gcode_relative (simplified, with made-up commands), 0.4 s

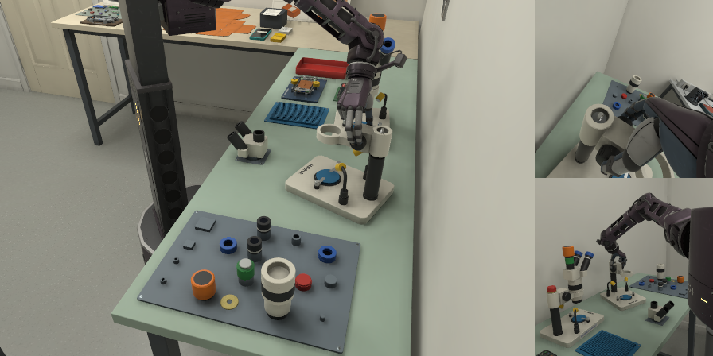R 251 -703 183, 14 -21 -97, -83 -56 0, 66, tips 13 0 105, 20 79 105, 5 79 105, -8 36 47, -19 35 42. Base. Camera -270 -1376 651, 32 74 -59, 92 -39 0

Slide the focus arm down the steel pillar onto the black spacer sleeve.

G91 G1 X-0.3 Y-0.6 Z-8.6 A0.0 B0.0 C0.0 S51.1
